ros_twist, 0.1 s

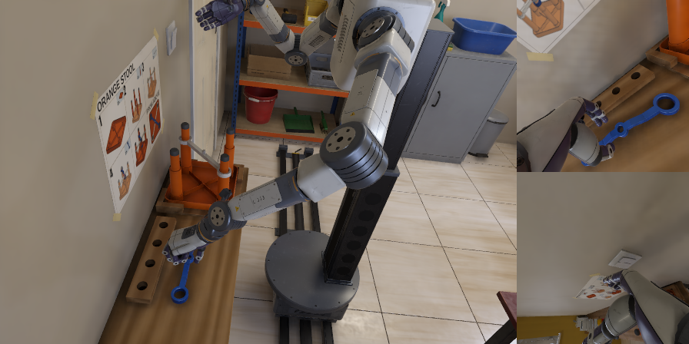R 505 -66 544, -3 99 14, 90 8 -43, 96, tips 15 -12 123, 21 106 124, 4 106 125, -13 107 122, -28 104 102. L 490 482 53, 0 0 -100, -100 1 0, 38, tips 15 -20 124, 23 -73 126, 7 -74 125, -10 -40 66, -22 -39 60. Base. Camera 347 1073 839, -2 -78 -62, -99 -5 10

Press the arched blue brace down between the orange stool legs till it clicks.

right_twist: {linear: {x: 0.000, y: 0.000, z: 0.000}, angular: {x: 0.00, y: 0.00, z: 0.00}}
right_gripper: {position: 0.096}
right_thumb: {thumb_x: 0.000, thumb_y: 0.000, thumb_z: 0.000}
right_index: {index_x: 0.000, index_y: 0.000, index_z: 0.000}
right_middle: {middle_x: 0.000, middle_y: 0.000, middle_z: 0.000}
right_ring: {ring_x: 0.000, ring_y: 0.000, ring_z: 0.000}
right_little: {little_x: 0.000, little_y: 0.000, little_z: 0.000}
left_twist: {linear: {x: 0.000, y: 0.000, z: -0.075}, angular: {x: 0.00, y: 0.00, z: 0.00}}
left_gripper: {position: 0.038}
left_thumb: {thumb_x: 0.000, thumb_y: 0.000, thumb_z: 0.000}
left_index: {index_x: 0.000, index_y: 0.000, index_z: 0.000}
left_middle: {middle_x: 0.000, middle_y: 0.000, middle_z: 0.000}
left_ring: {ring_x: 0.000, ring_y: 0.000, ring_z: 0.000}
left_little: {little_x: 0.000, little_y: 0.000, little_z: 0.000}
cmd_vel: {linear: {x: 0.000, y: 0.000}, angular: {z: 0.00}}
